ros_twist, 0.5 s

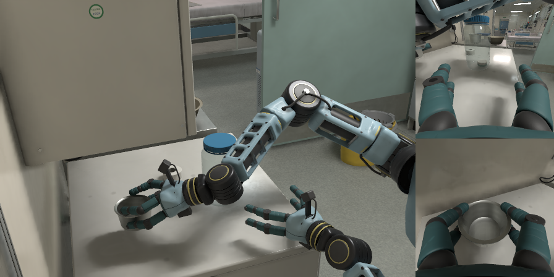R 717 -313 86, 86 -40 -32, -42 -91 1, 53, tips 19 -34 131, 19 34 131, -19 40 131, -19 -40 131. L 407 -232 64, 26 -96 -7, -97 -26 0, 112, tips 19 66 131, 19 -66 132, -19 -66 132, -19 66 131. Camera 780 525 675, -25 -85 -46, -95 30 -4

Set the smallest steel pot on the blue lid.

right_twist: {linear: {x: -0.183, y: 0.046, z: 0.148}, angular: {x: -0.01, y: 0.00, z: -0.14}}
right_gripper: {position: 0.053}
right_thumb: {thumb_x: 0.000, thumb_y: 0.000, thumb_z: 0.000}
right_index: {index_x: 0.000, index_y: 0.000, index_z: 0.000}
right_middle: {middle_x: 0.000, middle_y: -0.010, middle_z: -0.003}
right_ring: {ring_x: 0.000, ring_y: 0.008, ring_z: -0.003}
left_twist: {linear: {x: -0.001, y: 0.000, z: 0.000}, angular: {x: 0.00, y: 0.00, z: 0.00}}
left_gripper: {position: 0.112}
left_thumb: {thumb_x: 0.000, thumb_y: 0.000, thumb_z: 0.000}
left_index: {index_x: 0.000, index_y: 0.000, index_z: 0.000}
left_middle: {middle_x: 0.000, middle_y: 0.000, middle_z: 0.000}
left_ring: {ring_x: 0.000, ring_y: 0.000, ring_z: 0.000}
